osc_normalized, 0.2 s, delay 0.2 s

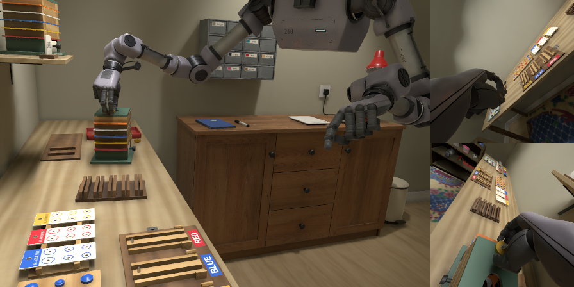R 568 -428 188, -1 -2 -100, 73 68 -2, 27, tips 16 26 123, 22 67 125, 5 69 125, -12 43 56, -28 40 51. L 472 387 220, 43 30 -85, -90 25 -36, 0, tips 32 -78 94, 26 -110 121, 5 -40 64, -11 -38 59, -27 -36 54. Base. Camera 1123 659 396, -68 -69 -26, -72 69 5

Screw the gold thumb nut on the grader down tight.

[-0.003, 0.001, 0.004, 0.001, 0.002, 0.097, 0.56, 0.001, 0.019, -0.007, 0.000, -0.016, -0.001, 0.000, 0.009, 0.000, 0.000, 0.000, 0.000, 0.000, 0.000, 0.000, 0.000, 0.000, 0.000, 0.000, 0.000, 0.000, 1.00, 0.000, 0.000, 0.000, 0.000, 0.000, 0.000, 0.000, 0.000, 0.000, 0.000, 0.000, 0.000, 0.000, 0.000, 0.000, 0.000, 0.000, 0.000]
